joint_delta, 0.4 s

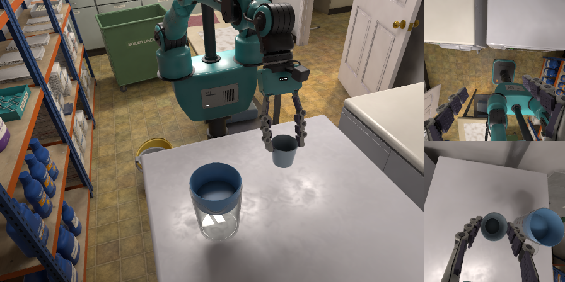R joints -12 49 88 -9 64 19, 828 -50 220, 45 -5 -89, -10 -100 0, 57. L joints 7 -8 68 0 90 9, 383 222 423, 0 0 -100, 28 -96 0, 116. Torso joints 356. Camera 1311 -319 664, -76 16 -63, 26 96 -7

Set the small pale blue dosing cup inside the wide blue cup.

R595491445545488396494 L499500500499500501500
